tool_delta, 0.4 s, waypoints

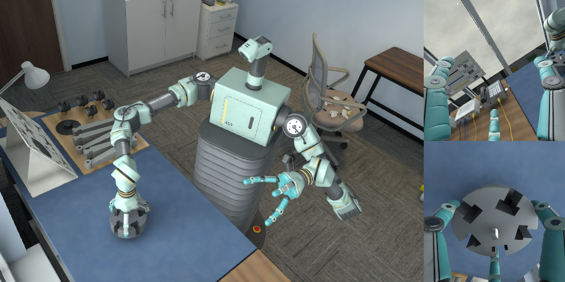R -180 1104 769, 0 100 0, -83 0 -56, 129, tips 0 -73 148, 63 36 147, -63 36 147. L 260 806 664, -84 8 -54, -54 4 84, 142, tips 0 82 147, 71 -41 147, -71 -41 147. Base. Camera 1172, 8 66 75, 99 -12 0

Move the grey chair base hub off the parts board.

R442410507501500493485t500531502i459475499m541475500 L501502499500500500500m500500500 B500500500
